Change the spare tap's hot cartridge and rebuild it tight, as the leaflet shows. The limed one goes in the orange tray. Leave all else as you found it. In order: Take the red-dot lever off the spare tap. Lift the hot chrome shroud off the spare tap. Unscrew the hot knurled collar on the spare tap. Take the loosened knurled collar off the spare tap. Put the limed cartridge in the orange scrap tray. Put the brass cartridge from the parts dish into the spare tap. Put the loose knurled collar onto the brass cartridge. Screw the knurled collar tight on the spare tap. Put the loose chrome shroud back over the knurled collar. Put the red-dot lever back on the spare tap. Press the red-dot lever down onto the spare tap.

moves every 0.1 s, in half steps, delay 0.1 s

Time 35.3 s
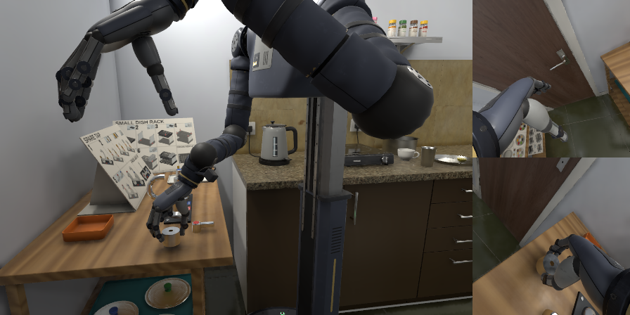C513 R457594416500600501411500455039t515519624i524573625m506573625r490543556l478542551e498544507 L466509341500600500593500537096t515512623i521394624m504394625r487393622l472396602e553509342

R499516503
R498512501t500510499i500495500m500495499
R500506500t500503500i500498500m500498500
Rt500499500i500501500m500501500
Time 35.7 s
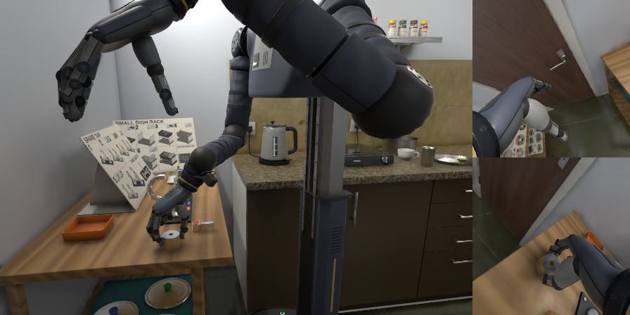C513 R457597417500600500411500455040t515518624i524573626m506573625r490543556l478542551e498544507 L466509341500600500593500537096t515512623i521394624m504394625r487393622l472396602e553509342

Rt500498500i500503500m500502500
Rt500497500i500504500m500504500
Rt500496500i500504500m500504500
Rt500492500i500509500m500509500r500498504l500498504
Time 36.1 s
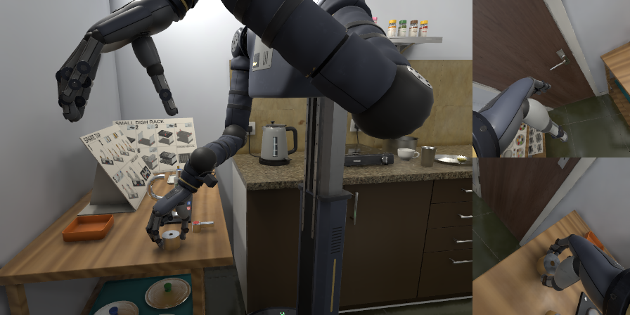C513 R457597417500600501411500455046t515516624i524577626m506577626r490543556l478542551e499544507 L466509341500600500593500537096t515512623i521394624m504394625r487393622l472396602e553509342

Rt500494500r500499504l500499503
Rr500498507l501498505
Rl500499503
Rr500499505
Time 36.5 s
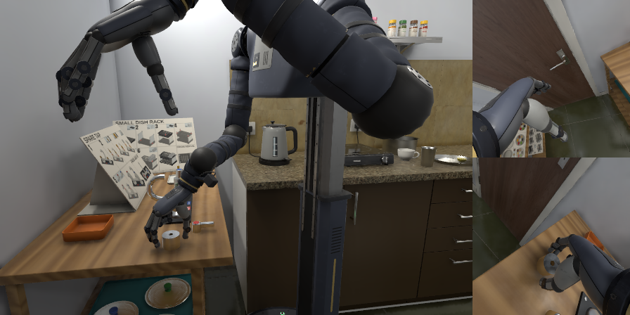C513 R457597417500600501411500455060t515509624i524585626m506584626r490541562l479540555e499544507 L466509341500600500593500537096t515512623i521394624m504394625r487393622l472396602e553509342

Rr500500502l500500502
Rr500500502
Rl501500502
hold
R500498500l500500502
R500486500l500500501
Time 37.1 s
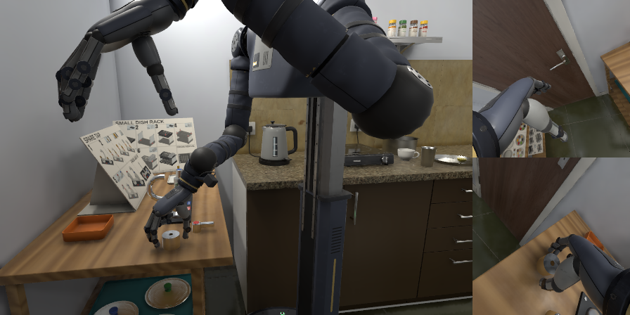C513 R457597417500600501411500455061t515509624i524585626m506585626r490540566l479539558e499544507 L466509341500600500593500537096t515512623i521394624m504394625r487393622l472396602e553509342

R500470500500502500500t500505500i500496500m500496500
R500450500500508500500m500495500e496498495
R500436500500514500500t500505500i500495500m500495500e496496486
R500428500500524500500t500504500i500498500e488494479
